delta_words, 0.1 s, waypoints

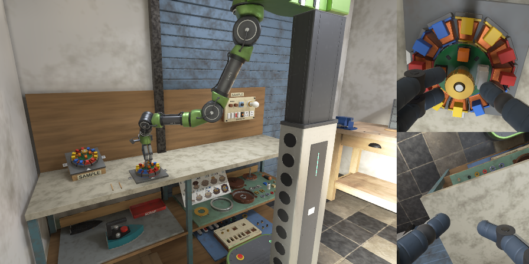R 729 200 1521, 0 100 0, -96 0 -26, 66, tips 0 -21 146, 12 104 128, -12 21 147. L -295 425 1135, 3 100 -5, -50 6 87, 33, tips 0 25 146, 12 -25 147, -12 -25 147. Base. Camera 519, 0 23 97, 100 1 0

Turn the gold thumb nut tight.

R right 0 tipaway 0 close 1t500500500i500500500m500500500 L right 1 down 2 near 2 ccw 31 tipleft 1 close 1t500499500i500501500m500500500 B500500500
